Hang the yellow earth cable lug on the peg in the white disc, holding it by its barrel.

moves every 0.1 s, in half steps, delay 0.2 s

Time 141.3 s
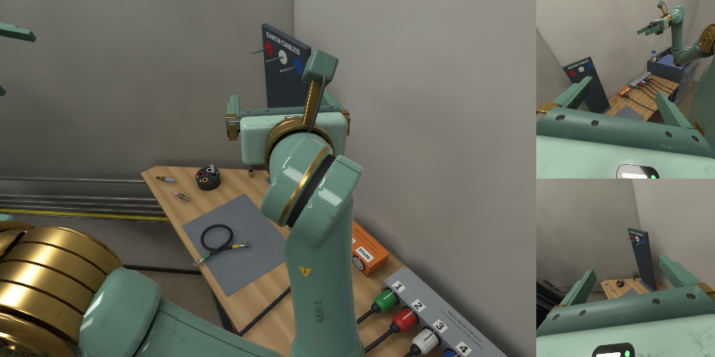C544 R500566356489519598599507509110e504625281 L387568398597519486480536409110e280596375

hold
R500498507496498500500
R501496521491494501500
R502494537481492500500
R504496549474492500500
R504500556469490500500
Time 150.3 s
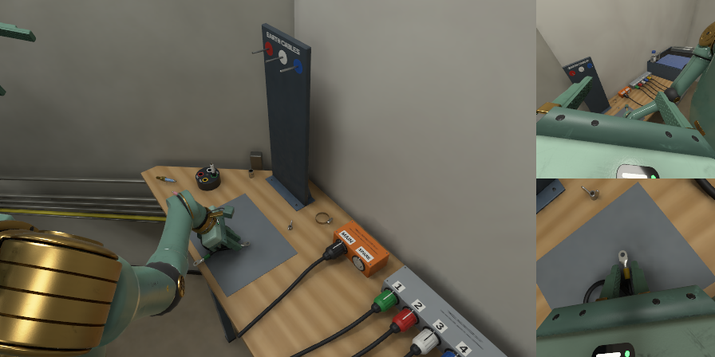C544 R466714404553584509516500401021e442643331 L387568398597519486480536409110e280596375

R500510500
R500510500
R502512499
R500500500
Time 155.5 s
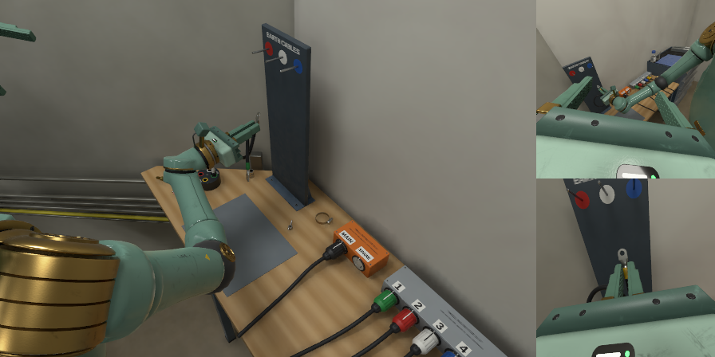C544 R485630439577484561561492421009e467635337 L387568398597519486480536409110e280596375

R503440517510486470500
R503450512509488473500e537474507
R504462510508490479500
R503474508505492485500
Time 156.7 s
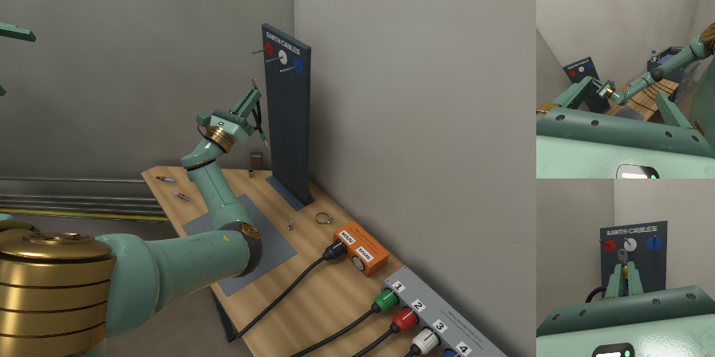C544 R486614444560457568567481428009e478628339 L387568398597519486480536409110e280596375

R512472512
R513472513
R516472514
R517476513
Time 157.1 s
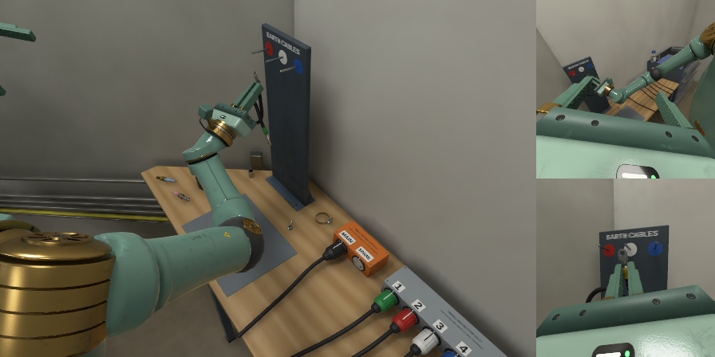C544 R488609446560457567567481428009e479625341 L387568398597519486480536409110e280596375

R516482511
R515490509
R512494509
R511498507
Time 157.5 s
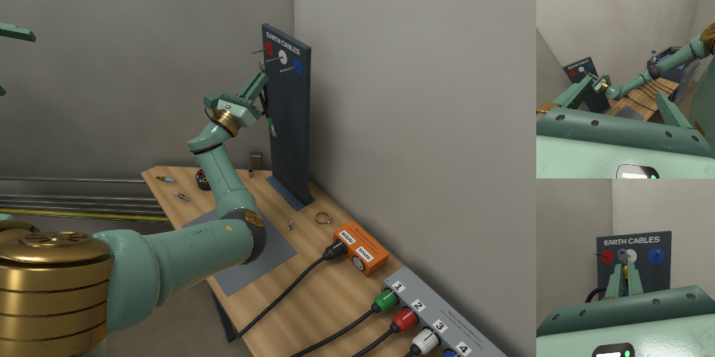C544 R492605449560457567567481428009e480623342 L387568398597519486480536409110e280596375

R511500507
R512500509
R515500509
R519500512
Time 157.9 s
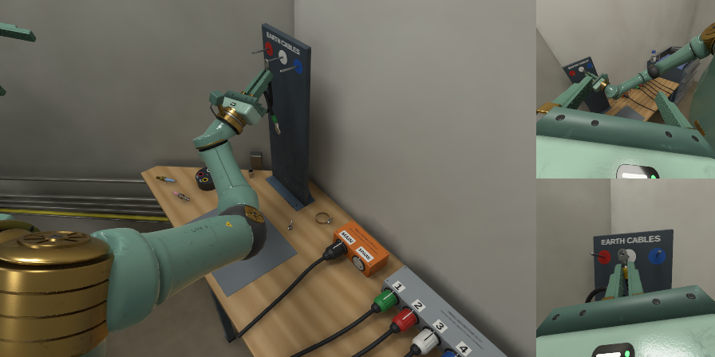C544 R495605451560457567567481428009e480622344 L387568398597519486480536409110e280596375

R519500512
R516502511
R514502508
R510502505
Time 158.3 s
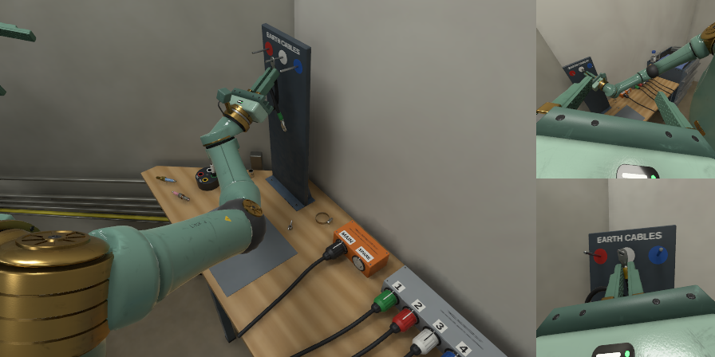C544 R499606453560457567567481428009e479620346 L387568398597519486480536409110e280596375

hold
hold
hold
hold
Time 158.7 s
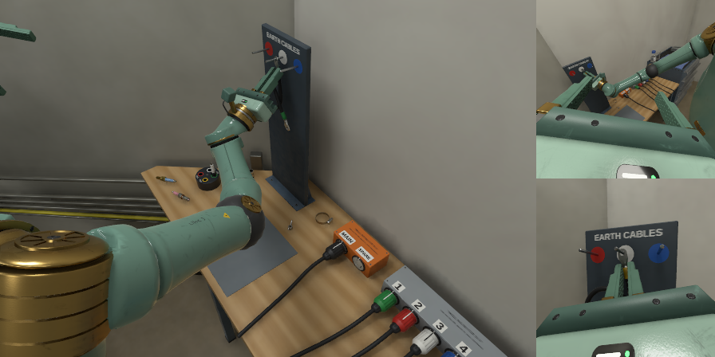C544 R500606454560457567567481428009e479619346 L387568398597519486480536409110e280596375

R500500500500500500519
hold
hold
hold
R499498498500500500505
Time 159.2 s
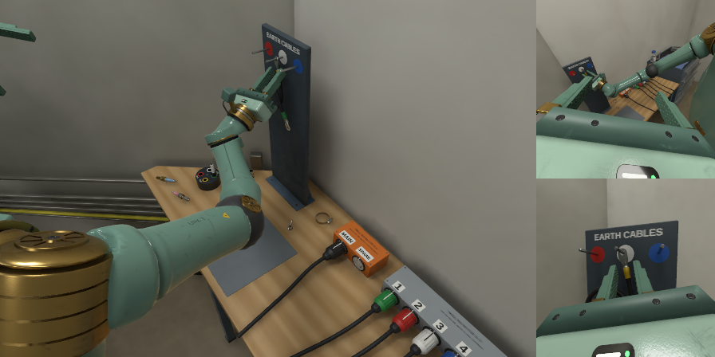C544 R500606454560457567567481428028e479619346 L387568398597519486480536409110e280596375

R497500495
R493502493500500500506
R486502485
R476504477500500500505
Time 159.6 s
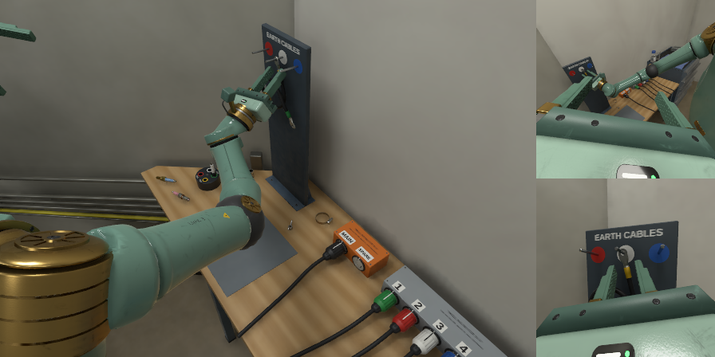C544 R499606454560457568567481428039e479620346 L387568398597519486480536409110e280596375

R462506465
R452510457
R450510453
R451510455
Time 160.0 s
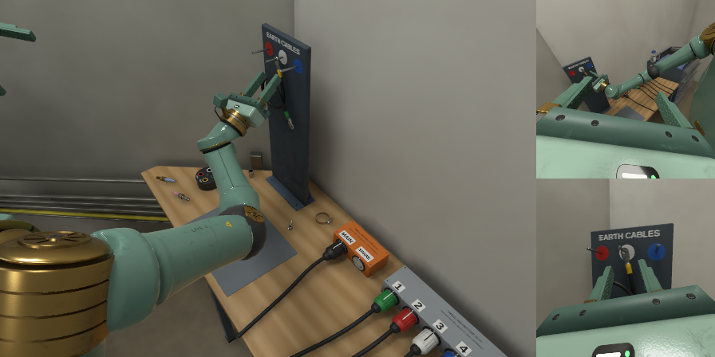C544 R493608448560458568567480428044e480625341 L387568398597519486480536409110e280596375

R456510459
R463508467
R478502480
hold
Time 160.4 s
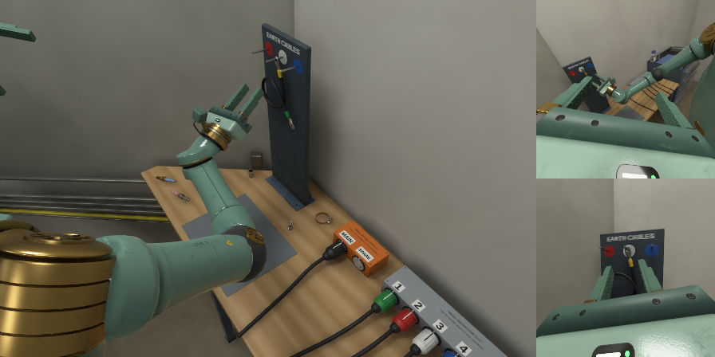C544 R483610440560458568567480428044e479630335 L387568398597519486480536409110e280596375

hold
R500500500
hold
hold
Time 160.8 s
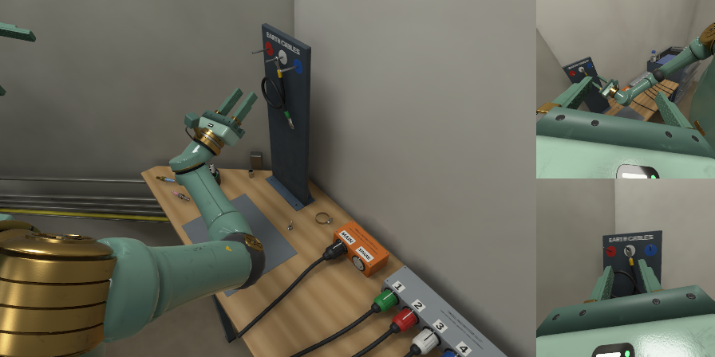C544 R481611438560457568567480428044e478630335 L387568398597519486480536409110e280596375

hold
hold
hold
hold
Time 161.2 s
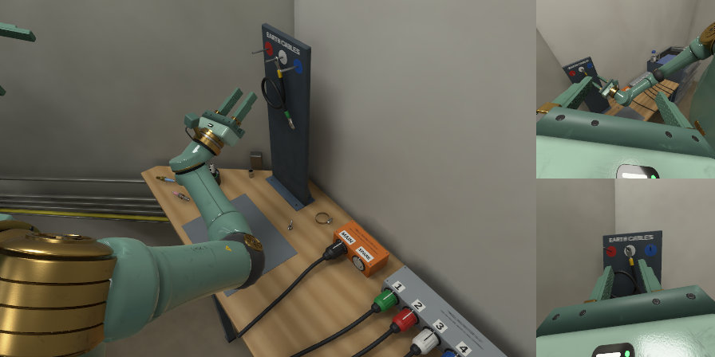C544 R481611438560457568567481428044e478630335 L387568398597519486480536409110e280596375

hold
hold
hold
hold
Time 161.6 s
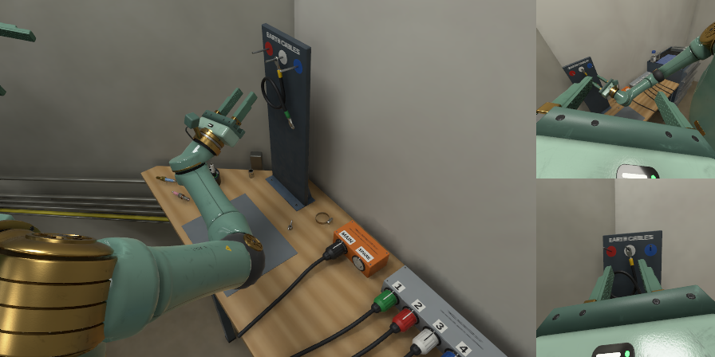C544 R481611438560457568567481428044e478630335 L387568398597519486480536409110e280596375

hold
hold
hold
hold
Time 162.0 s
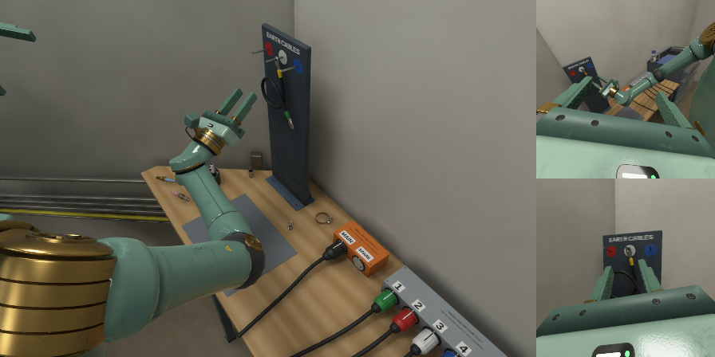C544 R481611438560457568567481428044e478630335 L387568398597519486480536409110e280596375

done
